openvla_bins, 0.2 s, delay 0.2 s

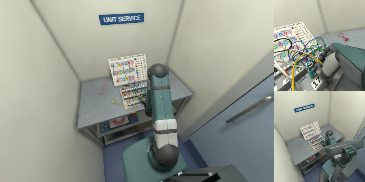R 45 54 902, -62 -14 77, 68 -59 44, 1, tips 18 34 106, 20 56 108, 7 45 63. Base. Head -19 47. Camera 740, 0 -68 -73

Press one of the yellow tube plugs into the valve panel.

129 130 126 115 136 111 0 128 128 128 128 128 128 128 128 128 128 128 128 128 128
